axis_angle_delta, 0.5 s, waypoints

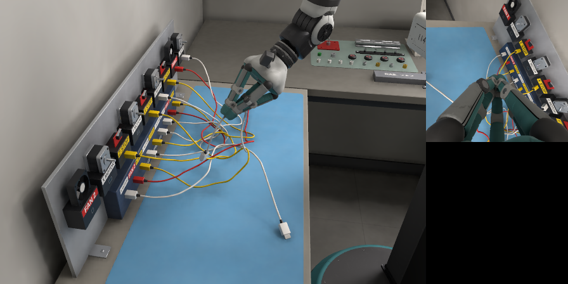R 588 -25 230, 74 26 -62, 14 -96 -24, 1, tips 0 -7 149, 8 -2 151, 4 7 151, -5 8 151, -8 -2 151. Camera 723 708 688, -10 -80 -59, -99 14 -1

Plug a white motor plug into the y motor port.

position: 1.9 8.2 -0.8; rotation: 0.02 0.01 1.00 18.6; gripper: 4.7; thumb: 0.0 3.0 -2.1; index: -4.2 1.3 -3.2; middle: -2.5 -3.6 -3.3; ring: 2.6 -3.6 -3.2; little: 4.2 1.3 -3.1
